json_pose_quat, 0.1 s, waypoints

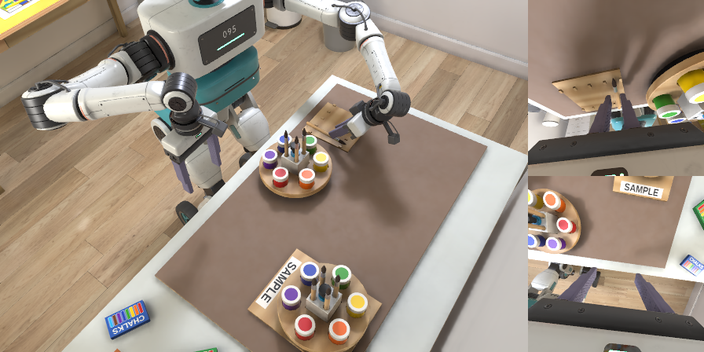R 390 -320 961, 0 0 -100, 14 -99 0, 90. L 454 118 814, -62 -4 -79, 7 -100 0, 21. Base. Camera 1004 -636 1790, -47 39 -79, 70 72 -6
{"right": {"position": [0.390, -0.320, 0.961], "rotation": [0.000, 0.997, 0.072, -0.001], "gripper": 0.090}, "left": {"position": [0.454, 0.118, 0.814], "rotation": [0.010, 0.945, 0.034, -0.326], "gripper": 0.021}, "base": [0.000, 0.000, 0.000]}

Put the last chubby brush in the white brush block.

{"right": {"rotation": [0.003, 0.997, 0.075, 0.000]}, "left": {"position": [0.456, 0.118, 0.803], "rotation": [0.007, 0.946, 0.035, -0.323]}}
